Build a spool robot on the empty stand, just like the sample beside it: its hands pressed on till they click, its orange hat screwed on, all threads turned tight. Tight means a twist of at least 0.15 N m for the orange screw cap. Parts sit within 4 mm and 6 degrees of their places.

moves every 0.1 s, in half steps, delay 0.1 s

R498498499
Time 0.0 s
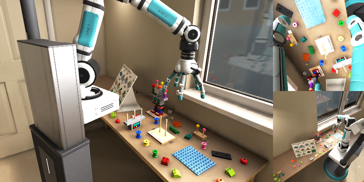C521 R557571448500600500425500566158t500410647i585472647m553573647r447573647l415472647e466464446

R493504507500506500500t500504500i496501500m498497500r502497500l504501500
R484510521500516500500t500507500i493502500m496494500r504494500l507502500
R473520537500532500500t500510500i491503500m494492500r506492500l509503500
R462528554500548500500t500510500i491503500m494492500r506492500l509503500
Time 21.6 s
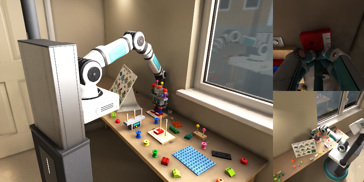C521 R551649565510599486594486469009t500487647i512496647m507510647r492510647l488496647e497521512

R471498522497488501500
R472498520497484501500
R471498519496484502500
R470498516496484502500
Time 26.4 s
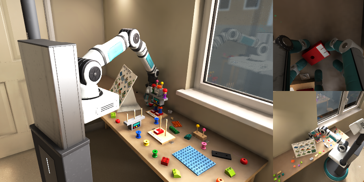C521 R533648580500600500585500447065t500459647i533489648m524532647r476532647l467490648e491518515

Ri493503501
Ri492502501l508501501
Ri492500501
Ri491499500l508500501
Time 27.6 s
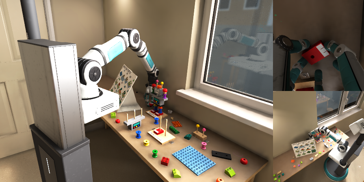C521 R533647580500600500585500447065t500459647i531490653m524532647r476532647l469490654e491518515

R499418497500488500500
R499394497500474500500
R501384498500464500500
R501382498500460500500
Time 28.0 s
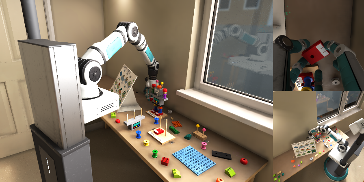C521 R533631580500600500590500456065t500459647i530489653m524532647r476532647l469490654e488507511

R499382497500456500500
R499382497500454500500
R501386498499452502500
R501388496499450502500
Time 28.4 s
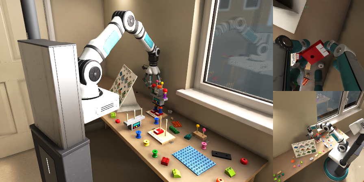C521 R533606580501600501599499488065t500459647i530489653m524532647r476532647l469490654e483495504

R499392487500448500500
R498396474500446500500
R494416448500446500500
R490442421499446502500
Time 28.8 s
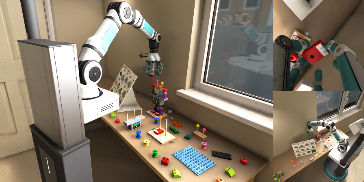C521 R532582577500600501596499527065t500459647i530489653m524532647r476532647l469490654e479485496

R489472404499444502500
R489500397498444499500
R490518395498444499500
R490526395500444500500
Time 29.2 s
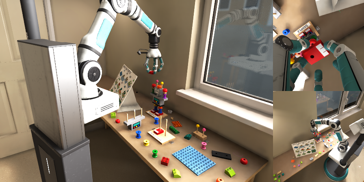C521 R530575558500600501576499564065t500459647i530489653m524532647r476532647l469490654e473474482

R493528397499444502500
R499528396497444501500
R503530397498444499500
R509530396500444500500
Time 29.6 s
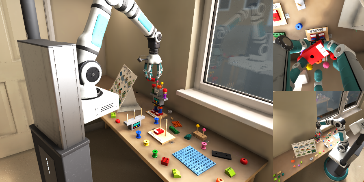C521 R529581536500600500543500590065t500459647i530489653m524532647r476532647l469490654e469468471

R515528395500446500500
R519528395498448499500
R523530396498448499500
R528532396498450499500
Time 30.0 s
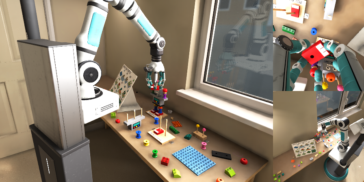C521 R532588513500600501503499600065t500459647i530489653m524532647r476532647l469490654e467465462

R531534396498452499500
R532540397498454499500
R530554404500458500500
R525564418500464500500
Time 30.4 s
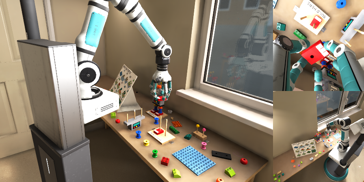C521 R538596490500600501467499594065t500459647i530489653m524532647r476532647l469490654e470466457

R516560446498474499500
R509548475498482499500
R503528492
R499508497498498499500
